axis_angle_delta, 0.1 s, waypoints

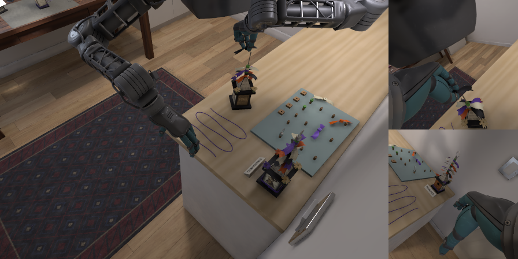R 412 -385 1017, 1 0 -100, 78 63 0, 96, tips 15 -12 123, 21 106 124, 4 106 125, -13 107 122. L 182 -4 1095, -1 21 -98, 100 -2 -1, 7, tips 15 -36 125, 24 -57 126, 6 -59 125, -10 -41 61. Base. Camera 815 -533 1612, -55 28 -79, 43 90 1

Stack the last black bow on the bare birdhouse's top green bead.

right position: 0.0 0.1 0.0; thumb: 0.0 0.0 0.0; ring: 0.0 0.0 0.0
left position: 1.0 1.4 -0.6; rotation: 0.34 -0.56 0.76 0.2; gripper: 0.0; thumb: 0.1 -0.4 -0.1; index: -0.1 0.3 -0.1; middle: 0.0 0.1 0.0; ring: 0.0 0.0 0.0
base: 0.0 0.0 0.0
